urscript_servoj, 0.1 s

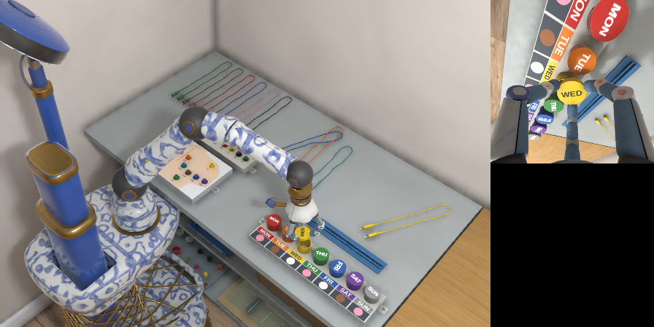R joints 43 35 -38 74 25 72 -79, 292 -503 82, 8 -9 -99, 100 -3 8, 41, tips 0 -30 146, 24 15 145, -24 14 145. Torso joints 345. Base. Camera -625 -1068 1487, 52 45 -73, 67 -74 2
servoj([0.7538, 0.6099, -0.6545, 1.2868, 0.4281, 1.2610, -1.3787])
rq_move(181)
set_thumb([0.000, -0.030, 0.146])
set_index([0.024, 0.015, 0.145])
set_middle([-0.024, 0.014, 0.145])
set_torso([0.345])
set_base([0.000, 0.000, 0.0000])

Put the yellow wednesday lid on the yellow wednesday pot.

servoj([0.7995, 0.6390, -0.6444, 1.2358, 0.4369, 1.2706, -1.4141])
rq_move(207)
set_thumb([0.000, -0.020, 0.143])
set_index([0.012, 0.008, 0.140])
set_middle([-0.013, 0.007, 0.141])
